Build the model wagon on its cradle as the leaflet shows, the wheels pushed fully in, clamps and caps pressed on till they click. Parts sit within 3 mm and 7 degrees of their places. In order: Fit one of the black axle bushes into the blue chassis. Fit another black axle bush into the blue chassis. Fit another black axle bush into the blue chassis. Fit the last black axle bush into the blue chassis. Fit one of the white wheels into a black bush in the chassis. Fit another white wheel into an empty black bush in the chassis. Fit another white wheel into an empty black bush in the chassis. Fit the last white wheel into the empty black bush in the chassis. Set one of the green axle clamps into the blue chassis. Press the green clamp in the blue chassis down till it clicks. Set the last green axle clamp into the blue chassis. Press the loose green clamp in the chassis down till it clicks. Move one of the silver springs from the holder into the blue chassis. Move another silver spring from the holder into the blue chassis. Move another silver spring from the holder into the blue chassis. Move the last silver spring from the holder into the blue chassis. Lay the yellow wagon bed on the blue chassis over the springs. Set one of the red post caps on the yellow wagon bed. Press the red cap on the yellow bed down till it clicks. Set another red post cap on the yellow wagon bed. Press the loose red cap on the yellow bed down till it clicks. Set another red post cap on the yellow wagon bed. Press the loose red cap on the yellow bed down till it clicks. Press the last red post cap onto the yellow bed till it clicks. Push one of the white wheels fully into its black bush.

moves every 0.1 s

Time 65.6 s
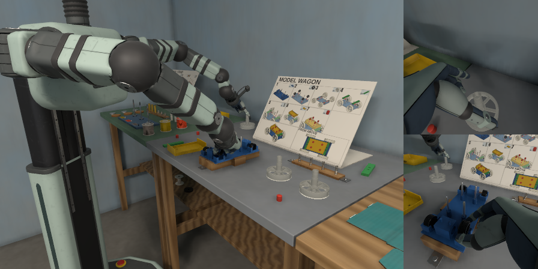C516 R514575463461571558584502554014t511521605i513556606m506537557r491535550e469502379 L555573591560580503505500400060t513511603i513413604m506463562r492466555e474493571

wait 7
Rt502506499
hold
hold
hold
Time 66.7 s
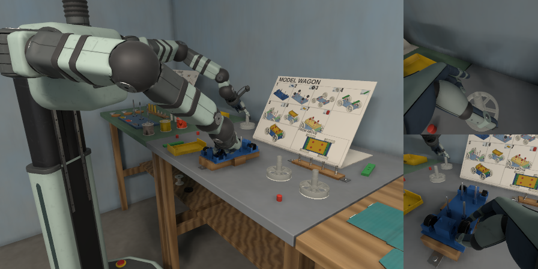C516 R514575463461571558584502554014t512520605i513556606m506537557r491535550e469502379 L555573591560580503505500400060t513511603i513413604m506463562r492466555e474493571

hold
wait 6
Rt499506499
hold
hold
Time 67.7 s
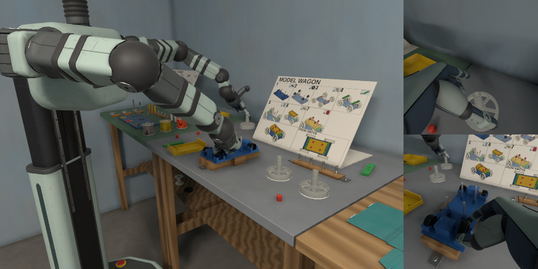C516 R514575463461571558584502554014t512521605i513556606m506537557r491535550e469502379 L555573591560580503505500400060t513511603i513413604m506463562r492466555e474493571

hold
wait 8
Rt502506499
hold
hold
